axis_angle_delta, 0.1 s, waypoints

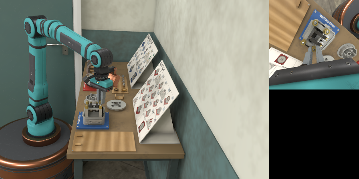R 413 -502 118, 0 0 -100, -63 78 0, 13. Camera 265 -1710 776, 23 87 -44, 97 -22 7

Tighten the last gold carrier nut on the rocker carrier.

position: -0.2 0.1 0.1; rotation: 0.00 0.00 -1.00 59.0; gripper: 0.0
